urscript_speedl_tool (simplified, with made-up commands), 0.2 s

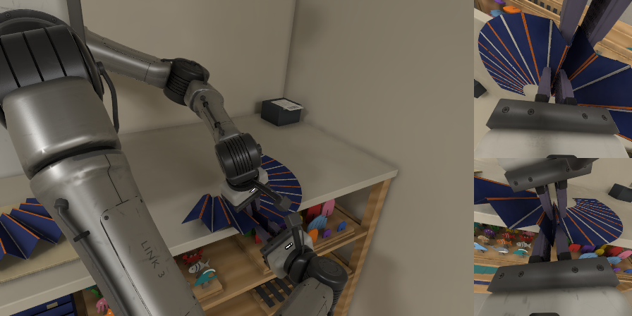R 94 470 578, -55 0 83, 77 -38 51, 13. L 59 444 629, 22 91 36, -74 39 -55, 12. Base. Camera 1315, 3 46 89, 100 -7 0

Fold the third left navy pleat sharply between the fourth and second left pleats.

right: speedl(in_tool([0.009, -0.015, 0.002, -0.11, -0.04, 0.00]), a=5)
right: rq_move(236)
left: speedl(in_tool([-0.001, 0.013, -0.009, 0.00, 0.08, 0.05]), a=5)
left: rq_move(238)
set_base([0.000, 0.000, 0.00])
